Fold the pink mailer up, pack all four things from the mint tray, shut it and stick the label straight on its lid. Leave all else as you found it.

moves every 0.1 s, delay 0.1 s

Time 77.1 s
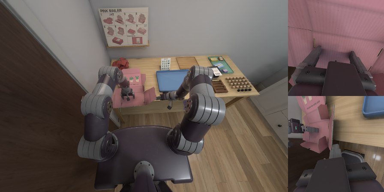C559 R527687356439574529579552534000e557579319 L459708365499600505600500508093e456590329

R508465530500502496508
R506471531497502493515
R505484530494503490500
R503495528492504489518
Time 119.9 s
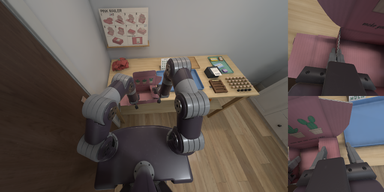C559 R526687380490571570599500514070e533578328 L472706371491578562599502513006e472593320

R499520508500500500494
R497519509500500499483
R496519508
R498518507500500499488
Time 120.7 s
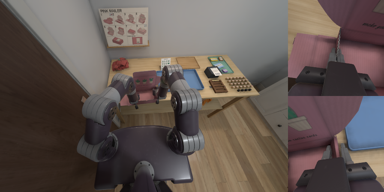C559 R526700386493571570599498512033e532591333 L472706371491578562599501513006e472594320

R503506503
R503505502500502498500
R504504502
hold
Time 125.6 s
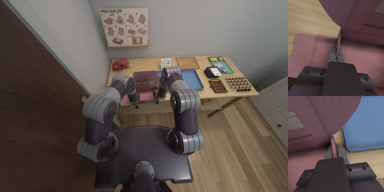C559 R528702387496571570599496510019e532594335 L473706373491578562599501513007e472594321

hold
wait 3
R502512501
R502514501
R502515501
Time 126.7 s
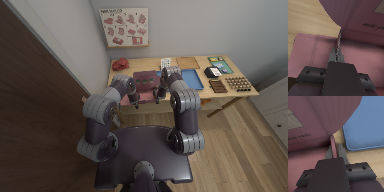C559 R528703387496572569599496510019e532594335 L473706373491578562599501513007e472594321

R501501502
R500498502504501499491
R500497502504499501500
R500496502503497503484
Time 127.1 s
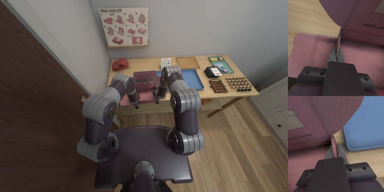C559 R527702386494572569599497511015e532592334 L473706372492578562599501512007e472594320

R500496503503497504500
R501496503502497504500
hold
hold
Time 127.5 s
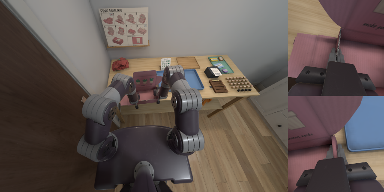C559 R527702386489572568599501515014e535592334 L473706372492578562599501513007e472594319

R503496501503502499500
R503497501503505496500
hold
hold
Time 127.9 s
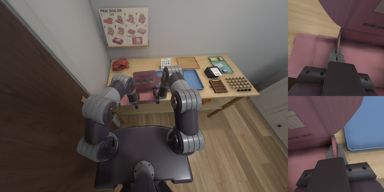C559 R527702386493572569599497513014e533592334 L473706372492578562599500512007e472594320

hold
R503499503503504498500
R504500503503504498505
R504500504
R504501504
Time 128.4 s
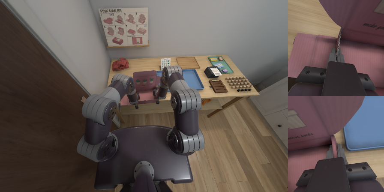C559 R527702386494572569599497512014e533593334 L473706372492578562599501512007e472594320

R504503504
R504505504
R503508504
R503511504
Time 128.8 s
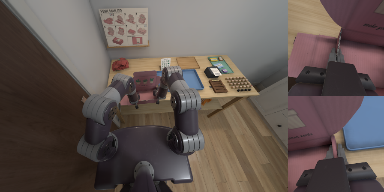C559 R528703386495572570599496511015e533593335 L473706373492578562599501512007e472594321

R503511504
hold
hold
R500504502501501501500 L497506497500500500523
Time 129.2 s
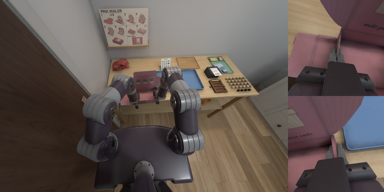C559 R528703387495571570599496511015e533594335 L473706373491578562599501513007e472594321

R498499500501500504500 L497500497501500500527
R498497500 L499479495503500501500
L501456493506501501493
L496448487506501501500
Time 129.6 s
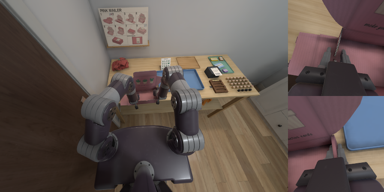C559 R527702385492571570599500511014e533592332 L473700369491577564599501513034e472585315

R499498498501500500490 L487456481503500501468
L473478474497500500500
L464498470493500499500
L474505478494500499500
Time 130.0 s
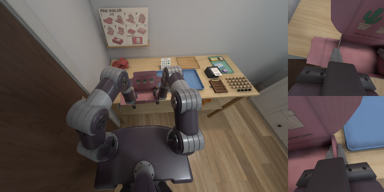C559 R527702385492571570599500511014e533593333 L465686361492577564599501512000e464573310

hold
hold
hold
hold
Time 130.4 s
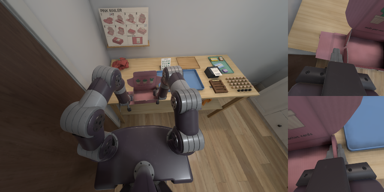C559 R527702385492571570599500511014e533593333 L461687357492579561599501512000e463573309

L499500499
R499499498 L498499498
L498499498
R500499498
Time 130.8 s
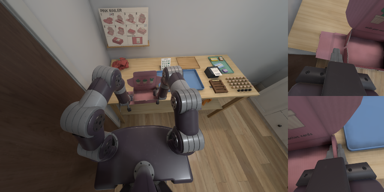C559 R527702385492571570599500511014e533593332 L461687357492579561599501512000e462573309

hold
hold
R499500494 L498500513496501497500
R499500489 L496501527493503494500
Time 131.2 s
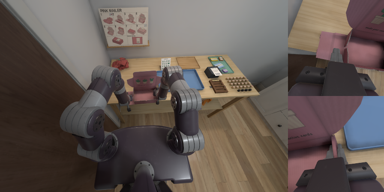C559 R527702385492571570599500511014e533593332 L460687357493579560599501511000e461573310

R499500487 L494501532491505493500
R499500488 L494500529492505493500
R499502491 L495498517495502496500
R499503496 L498501504
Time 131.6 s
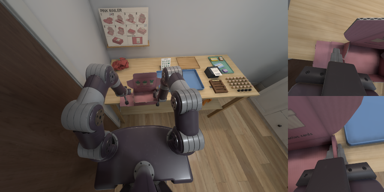C559 R527702379492571570599500511014e532592331 L458688370504586551599492506000e454574314

L505517499
L511530498
L520524493
L528509489
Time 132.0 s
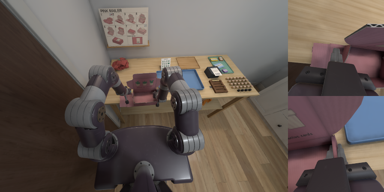C559 R527702379492572569599500511014e532592332 L461696370504587550599492507000e457581317

L534501492
L536499498
L531499506500501499500
L524500511
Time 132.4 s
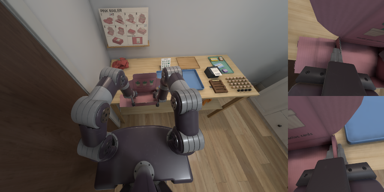C559 R526702379492571569599500511014e532592332 L475697369504586550599492507000e467582317

L519500514
L517499514
L511499509
L503499501
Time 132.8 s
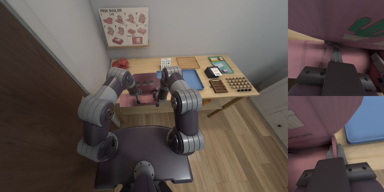C559 R526702379492572569599500511014e532592332 L483697375505587550599491506000e471584319

L491498492
L482498485
L478499484
L475500486
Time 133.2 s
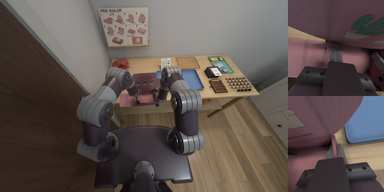C559 R526702379492572569599500511014e532592332 L478697371505586550599491506000e467582317

L474500491
L473499493
L475497480500499501500
L479495463
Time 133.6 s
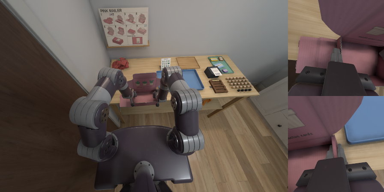C559 R527702379492572569599500511014e532592332 L468697366505586550599491506000e460580315

L482494450501499501500
L482497446501499502500
L477510450504498504500
L472524458507496506500
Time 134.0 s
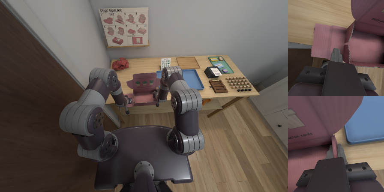C559 R527702380492571570599500511014e532592332 L459695346503585552599493507000e457578310

L473535471509496507500
L478540483510497506500
L484543493511498504500
L489540499511499502500
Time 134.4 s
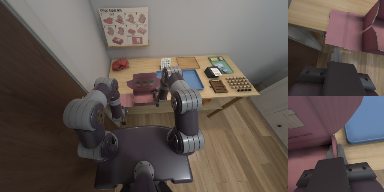C559 R527702379492572569599500511014e532592332 L449711335494578563599499511000e454602313

L494525500507500501500
L498508499
hold
L500500499
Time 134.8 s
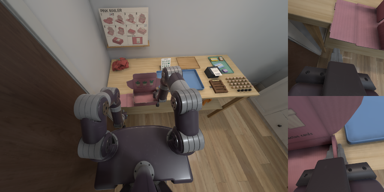C559 R527702379492572569599500511014e532592332 L447720336493572569599499511000e453611313

L499500502501500501500
R500503500 L498502514506500501500
R500504500 L497503525512500501500
R500505500 L496497525512499501500
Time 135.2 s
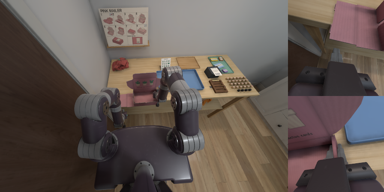C559 R526702380492572569599500511014e532592332 L447720340492568573599500511000e452616314

L497488519509499501500
L496475510505500501500
L496465503
L501460501
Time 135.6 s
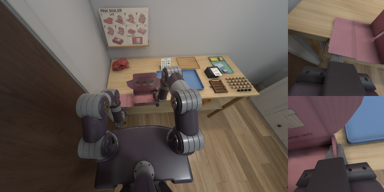C559 R527703380493572569599500511014e532592332 L445713347491559580599500512000e451609313

L508460502
R500504499 L518463503
L527469504
L535480504
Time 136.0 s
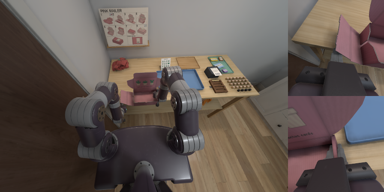C559 R527703380493572569599500510014e532592332 L450697347490559580599500512000e459593311

L540491505
L540501505
L532505503
L506501500
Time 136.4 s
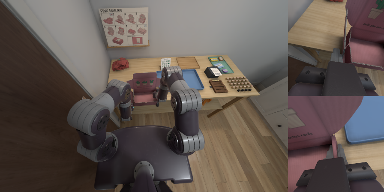C559 R527703380493572569599500511014e532592332 L465695349490559580599501512000e474592307

L480496498
L465497496
L462502495
L463508496
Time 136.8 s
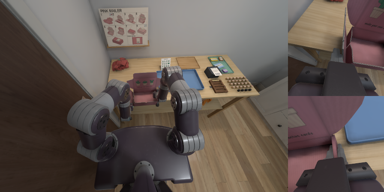C559 R527703380492572569599500511014e532592332 L457694348491559580599500512000e462592310

L463512497499500500500
L462509501494500499500
L463504508489499499500
L476502525489500500500
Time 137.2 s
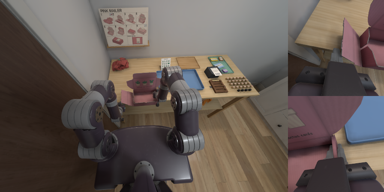C559 R527703380492572569599500511014e532592332 L441699348492564576599499511000e443592312

L491502540493500500500
L500501530496499500500
hold
hold
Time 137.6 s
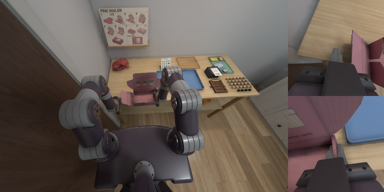C559 R527703379493572569599500511014e532592332 L436700360491571570599500512000e442590314

hold
L512487501
L524474503
L531468504
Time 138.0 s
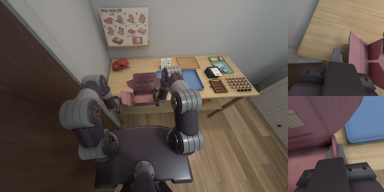C559 R527703379493572569599500511014e533592332 L440696360491571570599500512000e447584313

L533470503
L536474504500501499500
L538478505
L539484504
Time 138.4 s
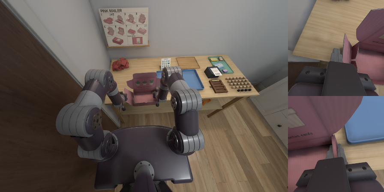C559 R527703380492572569599500511014e532592332 L453684362492571570599500512000e458574309

L540488504
L539492505
L535496506500500500540
L524506505500500500540
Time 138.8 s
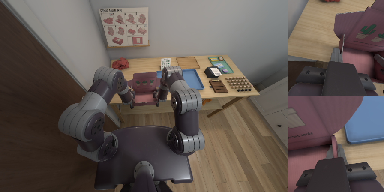C559 R527703380492572569599500511014e532592332 L469680365492571570599500512000e469572306

L513515504500500500540
L503519504500501499539
L495520503500501499537
L493519505
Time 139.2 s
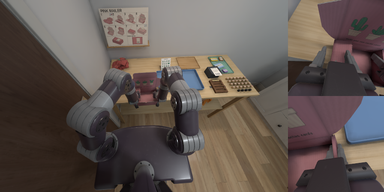C559 R527703380493572569599500511014e532592332 L474686367492571570599500512085e472579310

L495518508500500500493
L498517511
L500517511501500500478
L500517506
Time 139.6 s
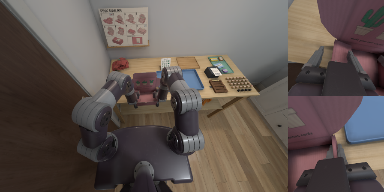C559 R527703380493572569599500510014e532592332 L472694371492571570599500511064e471587314

L500515503500499501473
L499511503499497503500
L498508502499495505500
L499505500500496504500
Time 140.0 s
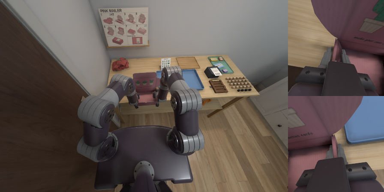C559 R527703380493572569599500511014e532592332 L472700373488571569599502514032e474592316

hold
hold
hold
L499500499499501500468
